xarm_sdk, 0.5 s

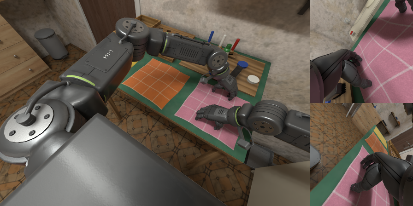R 391 -19 812, 11 0 -99, 0 100 0, 61, tips 12 2 104, 18 79 105, 3 71 105, -10 70 102, -23 69 92. L 566 -20 812, 21 0 -98, 0 100 0, 58, tips 13 -4 105, 18 -80 105, 4 -70 105, -10 -70 102, -23 -61 92. Base. Head 34 57. Camera 110 39 1271, 45 31 -84, 57 -82 0
right.set_servo_cartesian([391.2, -19.1, 811.9, 179.7, 6.1, 179.7])
right.set_gripper_position(640)
right.move_thumb(12.4, 2.1, 104.1)
right.move_index(17.6, 79.4, 104.8)
right.move_middle(3.5, 71.3, 105.3)
right.move_ring(-10.3, 69.8, 102.2)
right.move_little(-23.0, 69.0, 91.7)
left.set_servo_cartesian([566.5, -20.4, 812.4, -179.8, 12.2, -180.0])
left.set_gripper_position(608)
left.move_thumb(12.7, -4.4, 104.6)
left.move_index(17.8, -79.5, 105.1)
left.move_middle(3.5, -69.7, 105.2)
left.move_ring(-10.3, -69.9, 102.1)
left.move_little(-23.2, -60.8, 91.5)
base.move(0.0, 0.0, 0.0)
head.move(34.4, 57.2)

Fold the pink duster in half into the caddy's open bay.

right.set_servo_cartesian([391.3, -19.8, 809.4, 180.0, 6.1, 179.8])
right.set_gripper_position(436)
right.move_thumb(12.2, 10.6, 105.1)
right.move_index(17.7, 77.3, 104.9)
right.move_middle(3.4, 67.7, 105.3)
right.move_ring(-10.3, 60.3, 102.2)
right.move_little(-23.1, 59.8, 91.8)
left.set_servo_cartesian([566.8, -19.4, 809.7, -180.0, 12.1, -180.1])
left.set_gripper_position(391)
left.move_thumb(12.7, -11.4, 104.4)
left.move_index(17.8, -78.0, 105.0)
left.move_middle(3.6, -60.1, 105.3)
left.move_ring(-10.3, -60.4, 102.1)
left.move_little(-23.2, -51.6, 91.6)
